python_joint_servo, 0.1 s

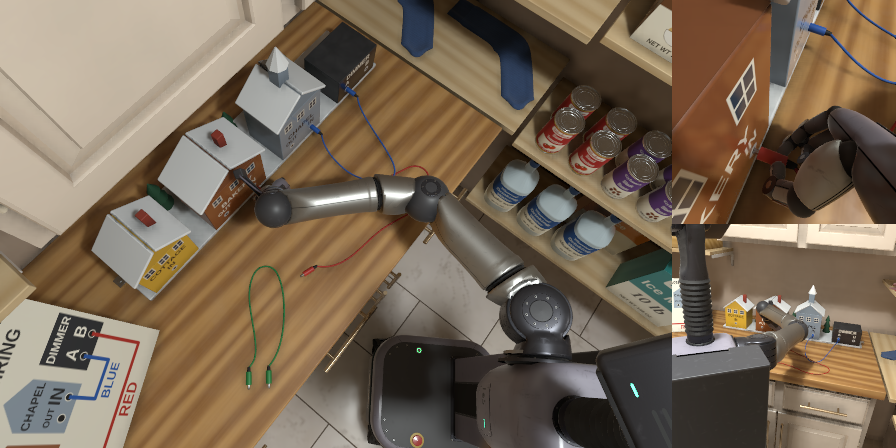R joints 77 54 105 71 49 93 -18, 596 -416 34, 61 -12 -78, -61 -71 -37, 1, tips 13 29 90, 15 47 92, 5 37 53, -8 36 47. Torso joints 770. Base. Camera 434 -30 989, -2 -32 -95, -100 -8 5
arm.servo_j([1.346, 0.949, 1.829, 1.244, 0.861, 1.618, -0.320])
arm.gripper.move(0.001)
arm.move_thumb(0.013, 0.029, 0.090)
arm.move_index(0.015, 0.047, 0.092)
arm.move_middle(0.005, 0.037, 0.053)
arm.move_ring(-0.008, 0.036, 0.047)
torso.move(0.770)
base.move(0.000, 0.000, 0.000)

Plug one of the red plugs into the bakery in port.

arm.servo_j([1.351, 0.928, 1.826, 1.185, 0.858, 1.595, -0.346])
arm.gripper.move(0.000)
arm.move_thumb(0.019, 0.053, 0.073)
arm.move_index(0.021, 0.024, 0.073)
